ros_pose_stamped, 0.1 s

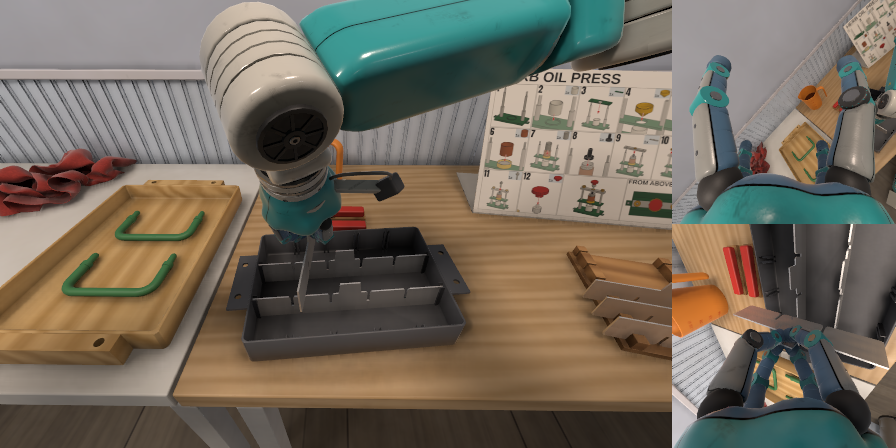R 435 -93 137, 46 -18 -87, -31 88 -35, 0, tips 0 -6 122, 6 0 122, 0 7 122, -7 0 122. L 419 135 588, 69 -67 -29, -65 -74 16, 126, tips 0 73 123, 73 0 123, 0 -73 123, -73 0 123. Base. Head -20 38. Camera 157 -29 363, 74 -27 -62, -34 -94 0
right_pose: {position: {x: 0.4352, y: -0.0930, z: 0.1366}, orientation: {x: -0.195, y: 0.947, z: -0.140, w: 0.214}}
right_gripper: {position: 0.0000}
right_thumb: {thumb_x: 0.0000, thumb_y: -0.0055, thumb_z: 0.1222}
right_index: {index_x: 0.0063, index_y: 0.0000, index_z: 0.1224}
right_middle: {middle_x: 0.0000, middle_y: 0.0071, middle_z: 0.1218}
right_ring: {ring_x: -0.0066, ring_y: 0.0000, ring_z: 0.1225}
left_pose: {position: {x: 0.4189, y: 0.1354, z: 0.5878}, orientation: {x: 0.767, y: -0.240, z: 0.532, w: 0.268}}
left_gripper: {position: 0.1261}
left_thumb: {thumb_x: 0.0000, thumb_y: 0.0727, thumb_z: 0.1231}
left_index: {index_x: 0.0728, index_y: 0.0000, index_z: 0.1231}
left_middle: {middle_x: 0.0000, middle_y: -0.0728, middle_z: 0.1231}
left_ring: {ring_x: -0.0728, ring_y: 0.0000, ring_z: 0.1231}
base: {forward: 0.0000, left: 0.0000, turn_left: 0.000}
head: {pan: -0.349, tilt: 0.665}

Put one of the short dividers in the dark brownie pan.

right_pose: {position: {x: 0.4357, y: -0.0645, z: 0.1243}, orientation: {x: -0.244, y: 0.936, z: -0.125, w: 0.223}}
right_thumb: {thumb_x: 0.0000, thumb_y: 0.0223, thumb_z: 0.0973}
right_index: {index_x: -0.0306, index_y: -0.0010, index_z: 0.0814}
right_middle: {middle_x: 0.0000, middle_y: -0.0286, middle_z: 0.0850}
right_ring: {ring_x: 0.0314, ring_y: -0.0010, ring_z: 0.0844}
left_pose: {position: {x: 0.4186, y: 0.1351, z: 0.5881}, orientation: {x: 0.766, y: -0.240, z: 0.532, w: 0.268}}
head: {pan: -0.348, tilt: 0.664}
